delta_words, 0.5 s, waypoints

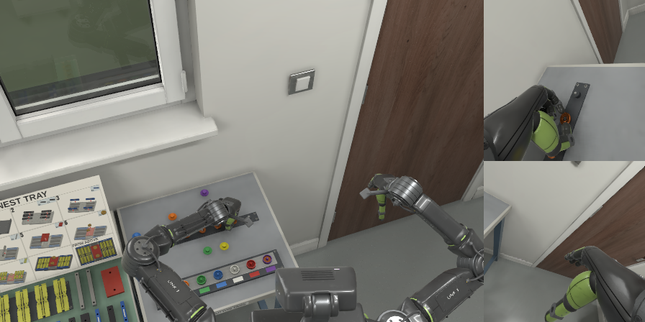R 415 1367 931, 0 100 0, -8 0 100, 96, tips 15 -12 123, 21 106 124, 4 106 125, -13 107 122, -28 104 102. L -25 1596 1000, 1 100 -1, -35 0 -94, 10, tips 17 -28 106, 18 -62 108, 6 -44 71, -10 -40 63, -21 -39 57. Base. Camera 2406, 0 78 62, 100 0 0

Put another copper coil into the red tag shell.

R right 0 tipaway 0 L right 17 up 28 near 48 cw 10 close 4t501498499i500503499m500500497r500499497l501499498 B500500500
